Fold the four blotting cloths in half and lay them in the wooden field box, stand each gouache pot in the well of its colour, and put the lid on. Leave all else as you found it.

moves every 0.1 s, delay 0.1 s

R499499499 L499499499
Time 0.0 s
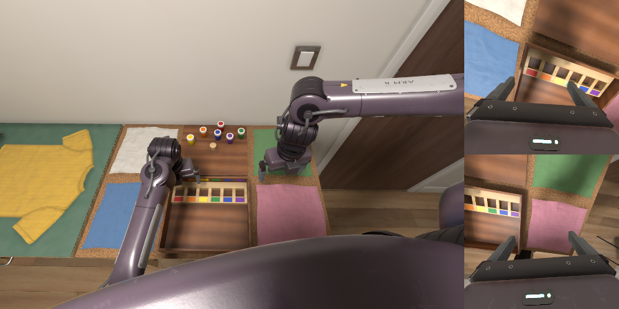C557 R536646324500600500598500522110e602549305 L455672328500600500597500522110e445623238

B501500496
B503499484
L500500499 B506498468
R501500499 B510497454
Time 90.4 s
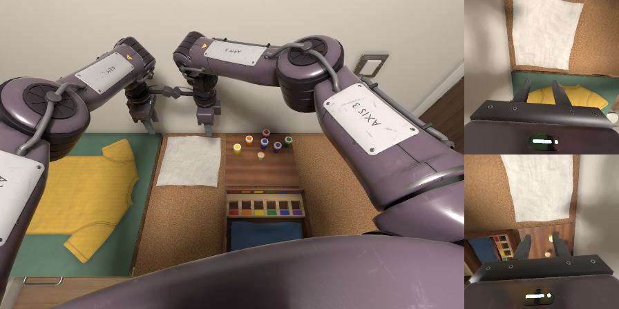C557 R481645369500600500503500600043e531553319 L431645372500600500497500400044e435554297

R502504498e495507498 L501504495e506511500
R501510497e495513498 L501509495e505516500
R501515497e495518498 L501515495e504521500
R502519498e495523498 L500519496e504524500
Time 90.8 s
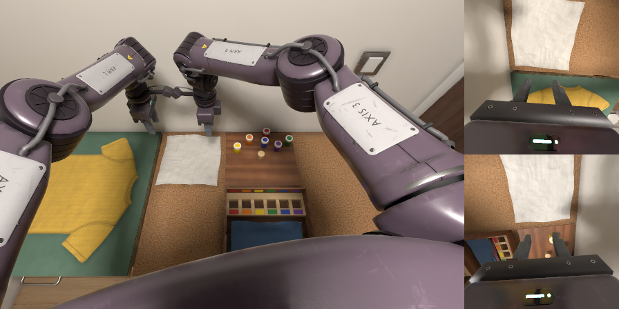C557 R481645369500600500503500600043e531553319 L431645372500600500497500400044e435555297

R502523498e494527498 L500523496e505528500
R502527498e493529497 L500526495e506531500
R501526497e493528497 L501526495e506530500
R501522497e494525498 L501521496e504526500
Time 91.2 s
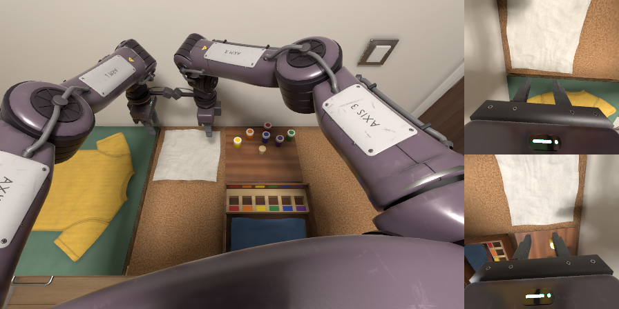C557 R481647369500600500503500600043e531552319 L431647372500600500497500400044e436555297

R501519498e495523498 L501518496e503524500
R501519498e495524498 L500519495e503525500
R501522497e495525498 L500522495e504527500
R502522497e495525498 L500522495e504527500
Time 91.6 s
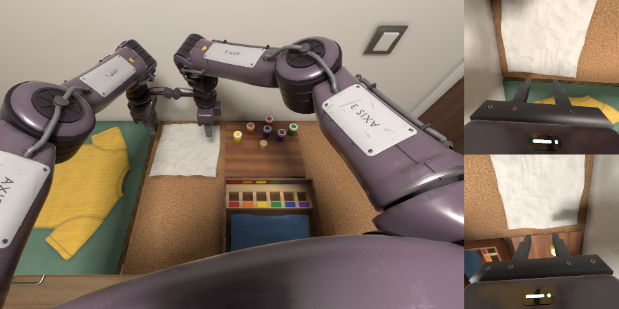C557 R481646370500600500503500600043e531553319 L431647372500600500497500400044e436556297

R502521498e495525498 L501520496e504525500
R502520498e495524498 L501519496e503524500
R501520497e495524498 L501520495e503525500
R501520498e495525498 L500520495e503526500
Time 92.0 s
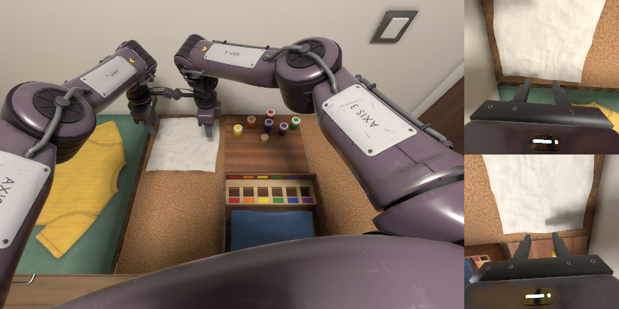C557 R481646369500600500503500600043e531553319 L431647372500600500497500400044e436556297

R501522498e494526498 L500521496e504526500
R501522498e495525498 L500521496e503526500
R501521498e495524498 L501521496e503525500
R502518498e496523499 L500518496e502524500
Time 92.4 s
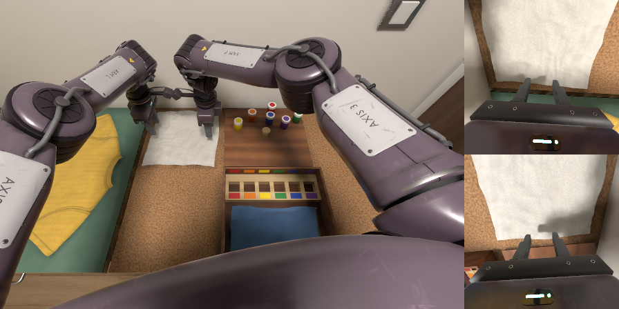C557 R481646370500600500503500600043e531553319 L431647372500600500497500400044e436556297

R501514498e497521499 L500514495e501521500
R501509498e497515499 L500509495e502515500
R501504498
R502500498
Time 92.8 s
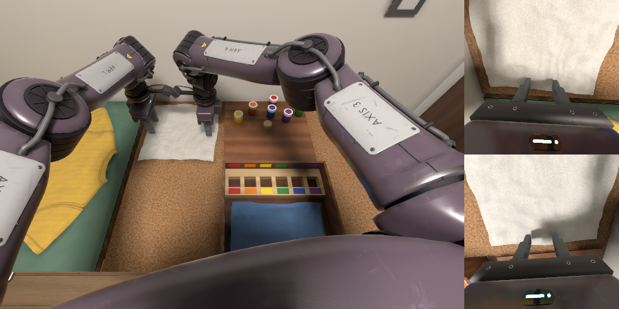C557 R481644370500600500503500600043e531552319 L431645372500600500497500400044e435554297

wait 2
R501500498
hold
R501501498 L501501496
R501502497 L501502496
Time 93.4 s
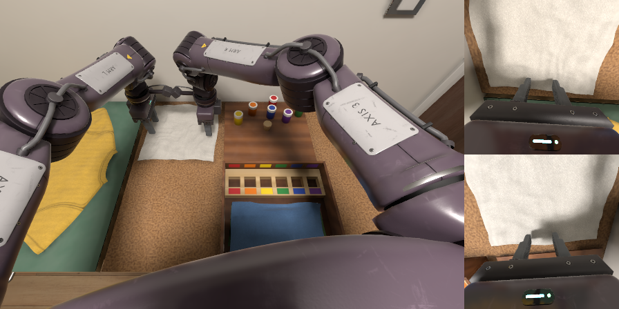C557 R481645370500600500503500600043e531553319 L431645372500600500497500400044e436555297

R501505497 L500505495
R501508498 L500508495
R501510498 L500509495
R501510497 L501509495
